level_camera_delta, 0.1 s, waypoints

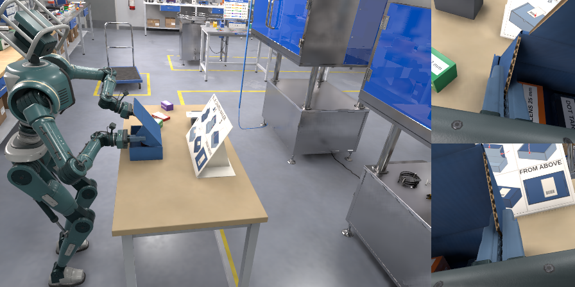R -300 743 1355, 98 -3 19, 19 1 -98, 2. L -341 732 1574, 89 42 18, 20 0 -98, 2. Base. Camera 1686, 4 48 87, 100 -7 0

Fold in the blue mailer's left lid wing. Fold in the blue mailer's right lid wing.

R498502502501499502498 L500503500501500502518 B500500500
